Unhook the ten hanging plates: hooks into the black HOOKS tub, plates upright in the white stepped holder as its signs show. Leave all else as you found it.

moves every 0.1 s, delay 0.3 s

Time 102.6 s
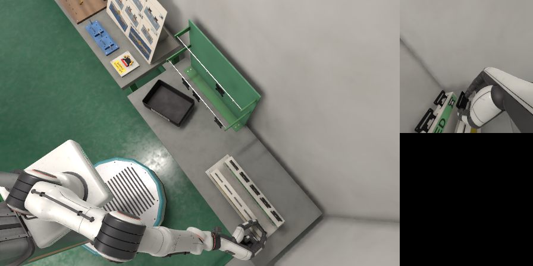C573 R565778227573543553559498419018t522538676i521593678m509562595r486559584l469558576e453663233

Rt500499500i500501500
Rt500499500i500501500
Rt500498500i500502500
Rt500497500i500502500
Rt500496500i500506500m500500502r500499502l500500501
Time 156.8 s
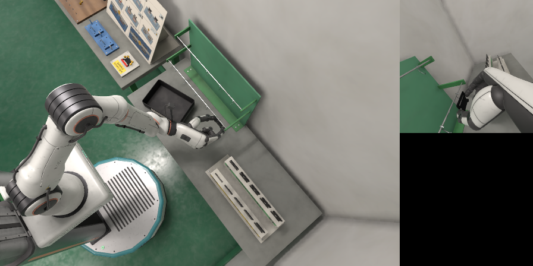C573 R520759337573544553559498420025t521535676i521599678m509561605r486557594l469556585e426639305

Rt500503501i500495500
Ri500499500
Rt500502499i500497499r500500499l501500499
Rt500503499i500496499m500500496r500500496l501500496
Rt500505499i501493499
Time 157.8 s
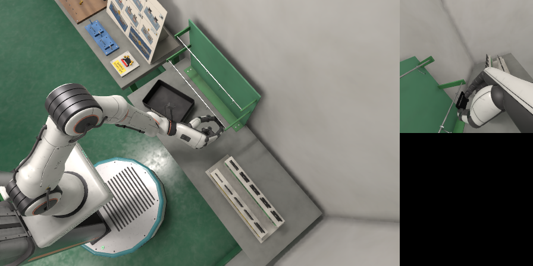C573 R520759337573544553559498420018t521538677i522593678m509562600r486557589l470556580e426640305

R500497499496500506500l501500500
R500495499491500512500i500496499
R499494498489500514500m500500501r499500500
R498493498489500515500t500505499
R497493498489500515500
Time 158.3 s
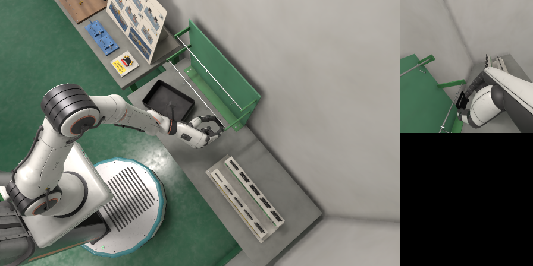C573 R520758337570550551559498420019t522537677i521593678m509563596r486559585l470557577e425638304

R497493498489500514500
R496494497492500511500t500506499i501495499
R495494496495499507500i501494499m500500499r500500499l500500499
R495493496497499503500t500505499i501495499
R496492496499500501500t500504499
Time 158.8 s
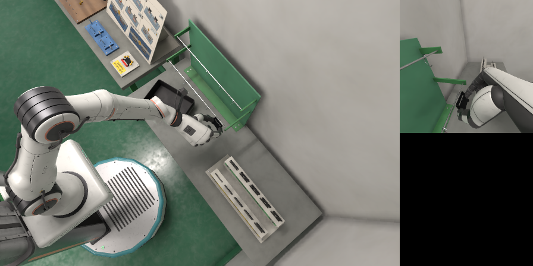C573 R518757336554576538559498420019t522538677i521593678m509563596r486559586l470557578e418628298

R496491497l501500501
R497490496m500500501r500500501
R495490495t500505499
R492492492
R488493486
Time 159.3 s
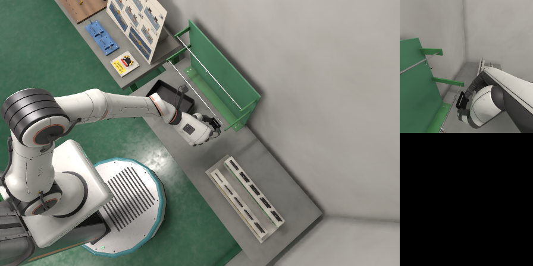C573 R516753334550579535560498420019t522538677i522593678m509563596r486559585l469557577e415625295

R486498477501500499500
R494508469504500495500
R503518462506500492500
R507523458507500491500
R508524457507500491500
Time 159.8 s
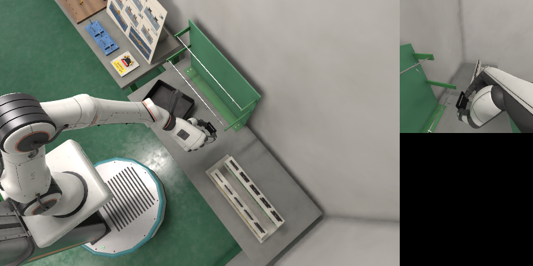C573 R511751326551578536560498420019t521538676i522593678m510563596r486559586l470557578e410621290

R509524457507500490500
R509524457508501490500
R509525457508501491500t501506499
R509524458507500491500i500494499m500500499r500500499l500500499
R509523459507500491500r500501498
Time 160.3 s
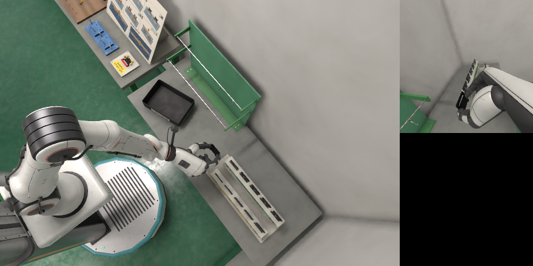C573 R517763304562563546560498420019t521538676i522593678m510563596r486559586l470557578e424627286

R508521463506501491500m500500498
R505516472504501493500l501501499
R503511481503501495500
R501505490
hold
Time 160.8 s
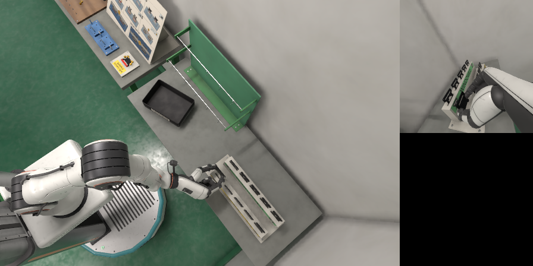C573 R522774284571546553561499420019t522538677i521593679m510563595r486559584l469557577e446645274

Rt500505499i501495499
Rt500504499i501496499m499500501l501499501
Rr500499501
Rm500500502
Rt500505499l500500501
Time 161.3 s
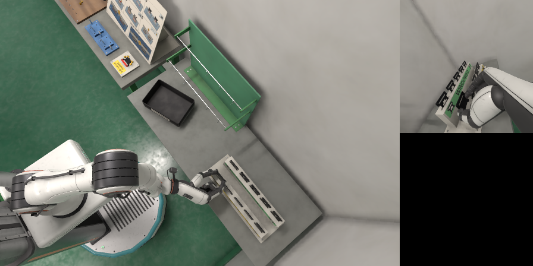C573 R523776280572543554560499420019t522538676i521593679m510563594r486560584l469558576e451651270

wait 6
R499504500
R499508500500501499500
R499509500500502499500
R499507501
R499506500
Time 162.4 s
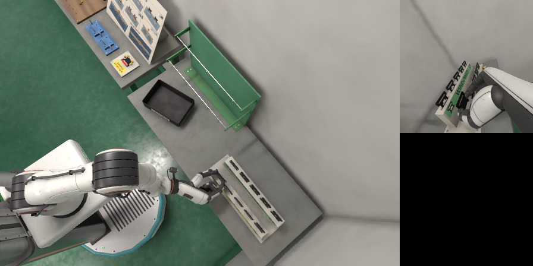C573 R523777280572543554560499420019t521538676i522593678m509562596r486559585l469557578e451652270

R499505500t501504499i500497499
Rt500501500i500499500
R499501500t500499500i500501500
Rt500498500i500501500
Rt500498500i500502500
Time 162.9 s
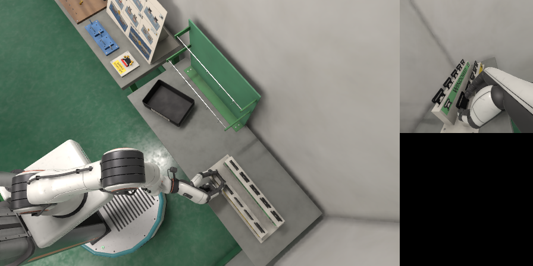C573 R523781280574543552559498419019t521538676i522593678m509562596r486559585l469557578e454657272

Rt500497500i500502500
Rt500495500i500507500m500500501r500500501l500500501
Ri500505500m500499504r500500503l500500502
Rm500498505r500501504l500500504
Rm499499505r500501504l500500502
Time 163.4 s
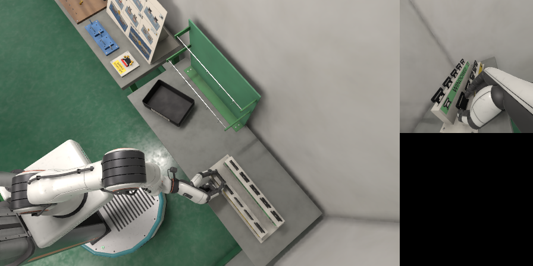C573 R523782280574543552559498419023t521535676i522596679m509563596r486559585l469557578e454657272

Rr500500503l500500502
Rm500501503r500499502l501500502
Rm500501503r500499502
Rr500499502l501500502
Rl500499501
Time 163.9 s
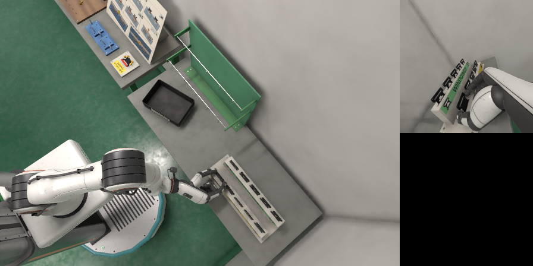C573 R523782280574543552559498419029t521531676i522601679m509561602r486559590l469557581e454657272

R498499498t500502500i499495499r500499502l500499502
R491498493t500508500i499490499
R483497490t500512500i500487499
R479496494t500511500i501488500
R477495504t500510500i500496500l501500500
R475492521t500503500i500496500
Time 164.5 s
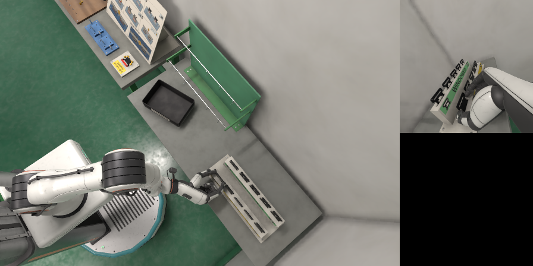C573 R522782279574543552559498419025t521533676i521597678m509562605r486557594l469556585e454657271

R474489535t500503500
R473487544t501500500
R472487547t501505499i501495499m500500498r500500498l500500498
R473487548t501500500i500499500m500500501r499500500l500499500
R475487550t500503499i500497499m500500499r500500499l500500499
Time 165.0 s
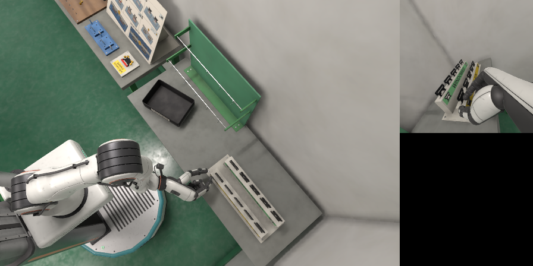C573 R509778285574543552559498419007t521546676i522586678m509562605r486557594l470556585e450654279

R477487551501499498500t499500501i499502501m500500501r500500501l500500501
R480488550503499496500t499501500i500499500
R482489551504499494500t500505499i501495499m500500497r500501497l500500498
R483489551504499494500t500499500i500501500m500500501r499500500l501500500
R484489552505498495500m500500501r500500501
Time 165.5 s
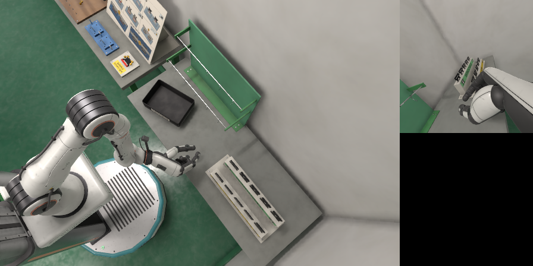C573 R494771311574542552558498419002t522549676i522583677m509562605r486557593l470556584e431647308

R485489551505498495500t500497501
R485489552504499495500
R485489551504499495500
R485489551504498495500
R486489550504498495500
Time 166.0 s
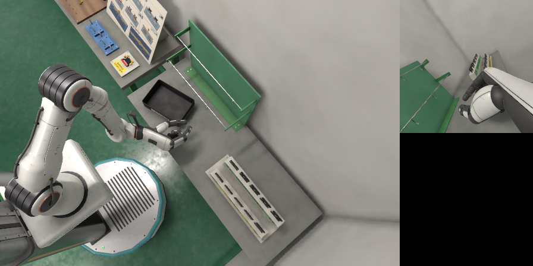C573 R485765340577530556559499419003t521549676i523584678m509562605r486557594l470555584e412648325

R486489548504498495500
R487490545504498496500
R490492535503499497500
R493493524503499498500
R496497510
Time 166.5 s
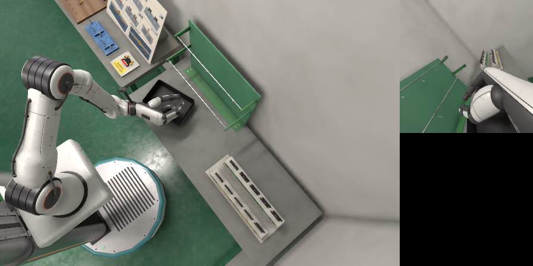C573 R476758368579519559560499420003t521548677i522584678m509562605r486557594l470556585e398652333

R499498502
R500499499500499499500
hold
hold
hold
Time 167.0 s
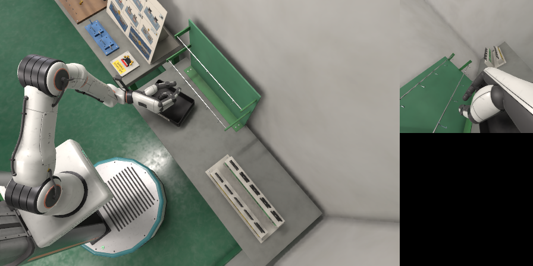C573 R473756380579514560561500421003t521548677i522584678m509562605r486557594l470556585e394654336

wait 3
R501499498
hold
R500499498
hold
hold
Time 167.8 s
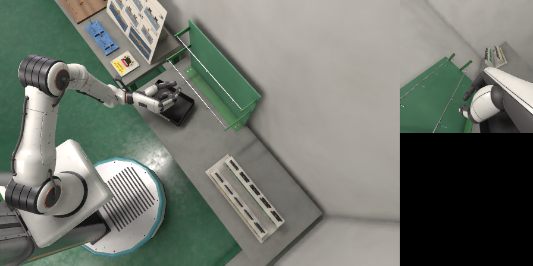C573 R473756379578514560561499421003t521548677i522584678m509562605r486557594l470556585e394655336

R510497501
R519496503
R521497506
R515499507500500501500
R509499505
hold
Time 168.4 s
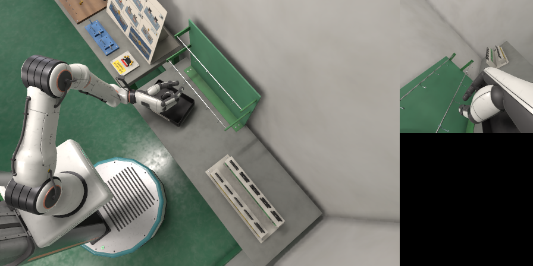C573 R477755380578514560561500421003t521548677i522584678m509562605r486557594l470556585e397655335

hold
Rt500504500i500498500
Rt500506500i500496500
Ri500496500
Rt500505500i501496500
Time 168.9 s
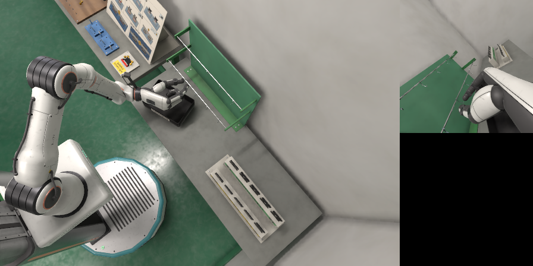C573 R482755383578514560561500421003t521548677i522584678m509562605r486557594l470556585e399655335

Rt500504500i501496500
Rt500504500i501496500
Rt500504500i500495500
Rt500502499i500498499
Rm500500498r500500498l500500498
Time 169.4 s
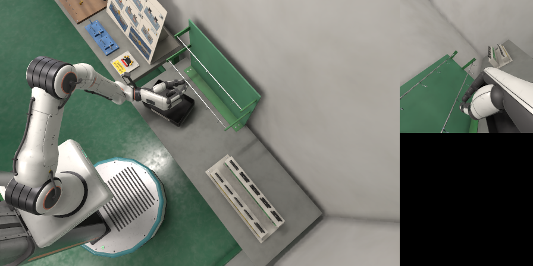C573 R482755383578514560561500421000t522556677i523579678m509562605r486557594l470556585e399655335

Rm500500496r500500496l500500497
Rm500500496
Rm500500497r500501497l500501498
R501497500
R502495501
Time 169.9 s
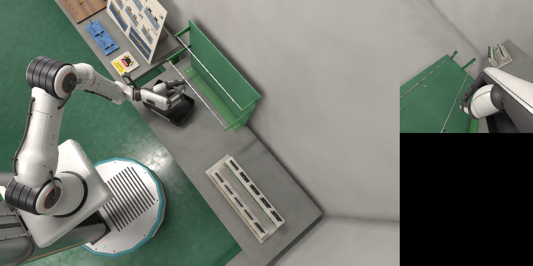C573 R482755383578514560561500421000t522557676i523577678m509562603r486557592l470556583e399655335

R504495502
R505498502
R505502502
R503505501
R500506499497500504500
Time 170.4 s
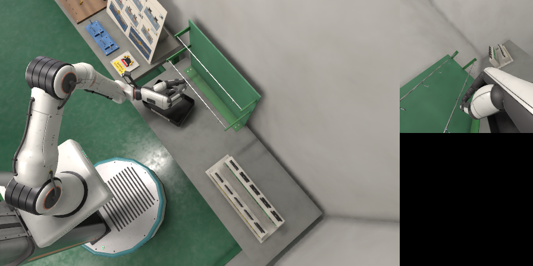C573 R483754384578514560561500421000t521557676i523577678m509562600r486558589l469557581e400655334

R496506496493500509500
R492502492491500513500
R489499490490500514500
R490500492491496510500
R493503494492492506500
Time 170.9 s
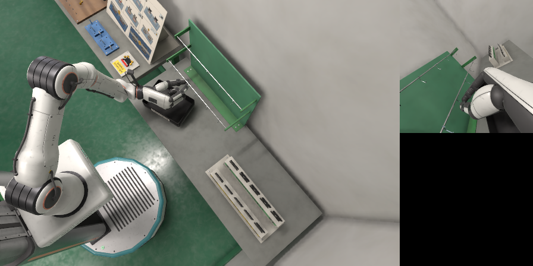C573 R483757384577522559561500421000t521557676i523577678m509562600r486558589l469557581e400654334

R495506495492488504500
R494506495491486504500
R493507494491486505500
R493507494491485505500
R493507494491485505500
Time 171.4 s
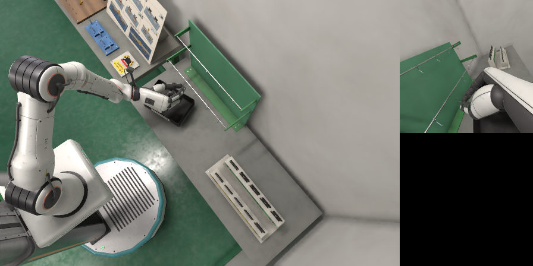C573 R478760381565544561569497428000t521557676i523577678m509562600r486558589l469557581e399643327

R493508495490486505500
R493507496490486505500
R494507495491485506500
R494507495491485506500
R494507496491486505500
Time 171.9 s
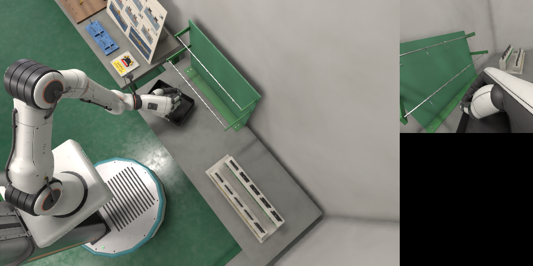C573 R473766379544561566586492450000t521557676i523577678m509562600r486558589l469557581e402637320

R493508496491486505500
R493507497491485505500
R494507496491486505500
R495507496492487505500
R496505497494490504500
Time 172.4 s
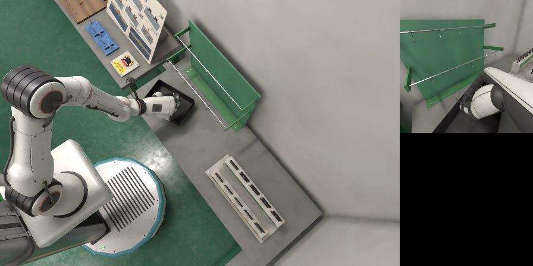C573 R469772378519575563597494477000t521557676i523577678m509562600r486558589l469557581e406632312

R497502498496493502500
R498500498498496501500
hold
hold
hold
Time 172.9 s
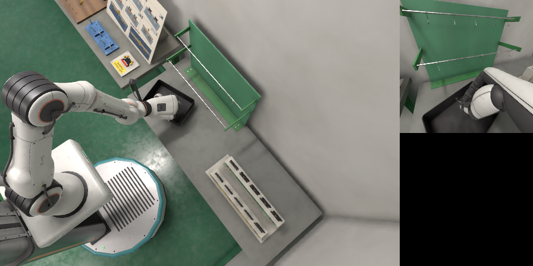C573 R465776376501584554600499498000t521557676i523577678m509562600r486558589l469557581e409629307

hold
hold
R500499500
hold
R499499500
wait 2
R501506501
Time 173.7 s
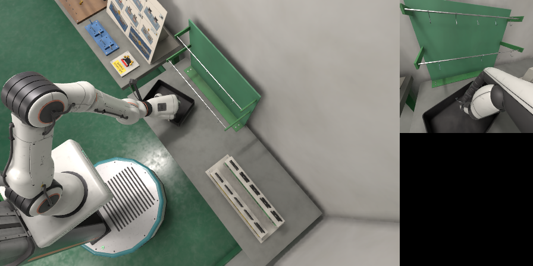C573 R465776376500585553600500500000t521557676i523577678m509562600r486558589l469557581e409629307

R502513503499501500500
R503518505
R503517505500500500500
R502515503
R502512502m500500499
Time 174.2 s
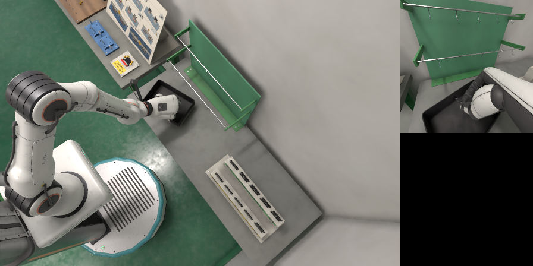C573 R465779377501585553600500499000t521557676i523577678m509562600r486558589l469557581e410632309

R501506501t500501500i500499500m500500499
R500501499t500499500i500501500m500500501
Rt500498500i500501500m500500501
Rt500498500i500502500
Rt500497500i499503500
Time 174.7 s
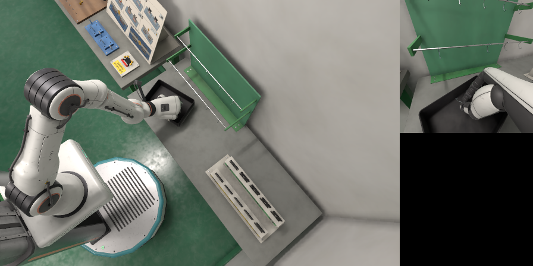C573 R467787380500585553600500499000t521557676i523577678m509562600r486558589l469557581e414638314

Rt500495500i499504500m500500501r500500502l500500501
Rm500500503r500500503l500500502
hold
Ri500502500m500500503r500499502l501500502
Rr500499502l501499501
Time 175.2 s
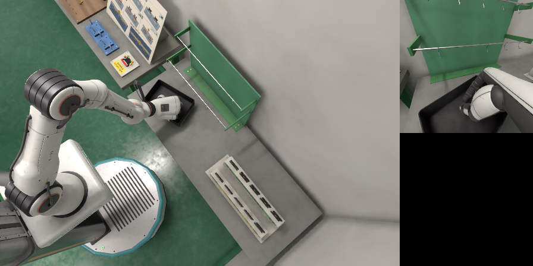C573 R467787380501585553600500499000t521553676i523580678m509562601r486558589l469557581e414638314

Rl501499501
Rl500499501
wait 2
R498487496t500498500i499502500
R495475493
R494469494502502499500
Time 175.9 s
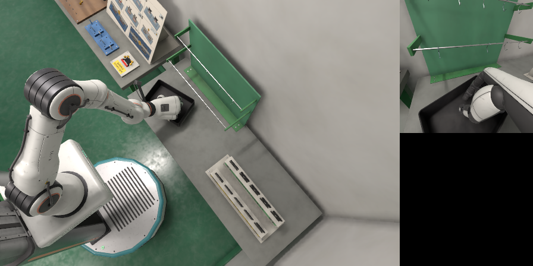C573 R467787380501585553600500499001t521550676i523583678m509562605r486557593l470555584e414638314

R494471497505505498500
R495478501509509496500
R495487504511511494500
R496492507512512494500
R496493508512513494500
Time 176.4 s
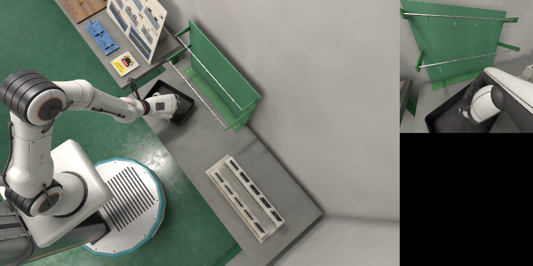C573 R464773378506582557600498493004t521548676i522584678m509562605r486557593l470555584e408629308

R496492508513513493500
R496492508513513493500
R496492509513513493500
R496492509512513493500
R496492509512513493500
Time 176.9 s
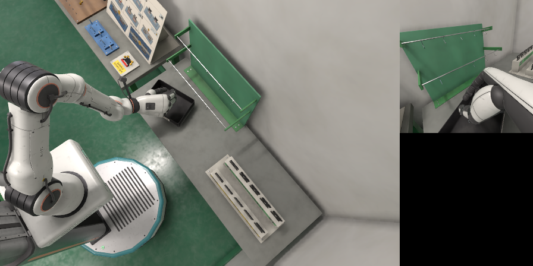C573 R463768382529566570595491470004t521548676i522584678m509562605r486557593l470555584e402633316

R496493509513513493500
R496493510513513493500
R497493510513513494500
R497492510513513494500
R497492510512513493500
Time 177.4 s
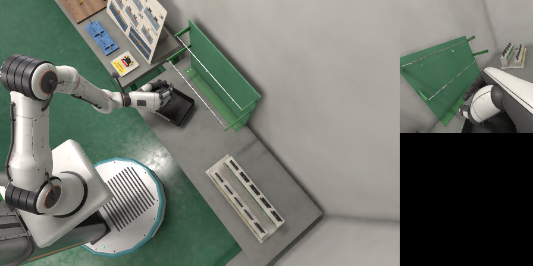C573 R462763387552544573583490446004t521548676i522584678m509562605r486557593l470555584e394642328

R497492510512512493500
R497493509512511494500
R498494507509509496500
R499496504506506497500
R500497501503503498500
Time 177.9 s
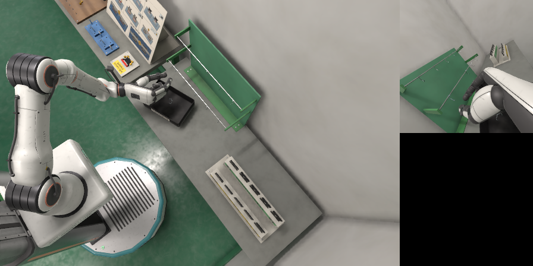C573 R462757393573521565567497426004t521548676i522584678m509562605r486557593l470555584e387653337

hold
hold
hold
hold
hold
hold
